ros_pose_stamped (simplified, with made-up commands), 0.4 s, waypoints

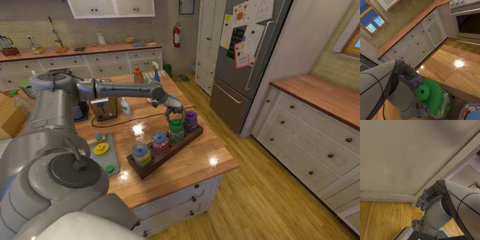R -20 -318 472, 0 0 -100, -93 -37 0, 30, tips 15 28 134, 25 74 135, 6 74 135, -11 74 131. L 600 417 1088, -2 2 -100, -70 72 3, 50, tips 13 -18 134, 26 -84 135, 7 -84 135, -11 -43 71. Base. Head 35 40. Camera 122 51 1600, 63 44 -64, 57 -82 0
right_pose: {position: {x: -0.0198, y: -0.3180, z: 0.4721}, orientation: {x: -0.828, y: 0.560, z: 0.000, w: 0.003}}
right_gripper: {position: 0.0298}
right_thumb: {thumb_x: 0.0148, thumb_y: 0.0278, thumb_z: 0.1341}
right_index: {index_x: 0.0245, index_y: 0.0736, index_z: 0.1350}
right_middle: {middle_x: 0.0064, middle_y: 0.0741, middle_z: 0.1353}
right_ring: {ring_x: -0.0112, ring_y: 0.0741, ring_z: 0.1313}
left_pose: {position: {x: 0.5999, y: 0.4169, z: 1.0882}, orientation: {x: 0.377, y: -0.926, z: -0.011, w: 0.006}}
left_gripper: {position: 0.0502}
left_thumb: {thumb_x: 0.0132, thumb_y: -0.0175, thumb_z: 0.1337}
left_index: {index_x: 0.0255, index_y: -0.0839, index_z: 0.1355}
left_middle: {middle_x: 0.0069, middle_y: -0.0838, middle_z: 0.1349}
left_ring: {ring_x: -0.0106, ring_y: -0.0432, ring_z: 0.0712}
base: {forward: 0.0000, left: 0.0000, turn_left: 0.000}
head: {pan: 0.612, tilt: 0.699}

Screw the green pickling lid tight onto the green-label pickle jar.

right_pose: {position: {x: -0.0197, y: -0.3180, z: 0.4720}, orientation: {x: -0.829, y: 0.560, z: 0.000, w: 0.003}}
right_gripper: {position: 0.0297}
right_thumb: {thumb_x: 0.0146, thumb_y: 0.0276, thumb_z: 0.1341}
right_index: {index_x: 0.0247, index_y: 0.0736, index_z: 0.1346}
left_pose: {position: {x: 0.5989, y: 0.4140, z: 1.0879}, orientation: {x: 0.682, y: -0.732, z: -0.003, w: 0.002}}
left_gripper: {position: 0.0496}
left_thumb: {thumb_x: 0.0132, thumb_y: -0.0178, thumb_z: 0.1337}
left_index: {index_x: 0.0263, index_y: -0.0843, index_z: 0.1356}
left_middle: {middle_x: 0.0069, middle_y: -0.0838, middle_z: 0.1350}
left_ring: {ring_x: -0.0106, ring_y: -0.0437, ring_z: 0.0704}
